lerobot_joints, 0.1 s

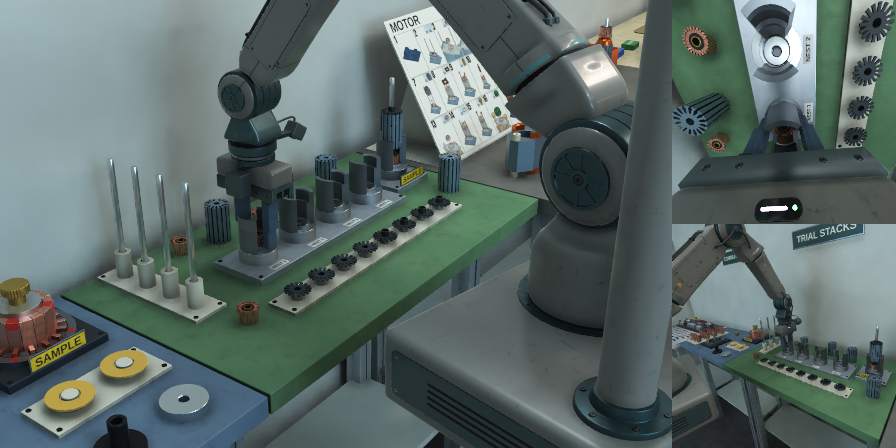R joints -4 45 8 100 -9 36 95, 581 90 830, 0 0 -100, -98 -20 0, 40. Torso joints 521. Camera -407 765 1407, 69 -58 -43, -65 -76 -1
{"j1.pos": -4.1, "j2.pos": 44.9, "j3.pos": 7.7, "j4.pos": 99.6, "j5.pos": -8.9, "j6.pos": 36.0, "j7.pos": 95.2, "grip.pos": 37, "t1.pos": 520.9}

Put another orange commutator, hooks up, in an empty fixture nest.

{"j1.pos": -4.0, "j2.pos": 43.7, "j3.pos": 7.8, "j4.pos": 99.8, "j5.pos": -8.6, "j6.pos": 37.0, "j7.pos": 95.0, "grip.pos": 37, "t1.pos": 521.0}
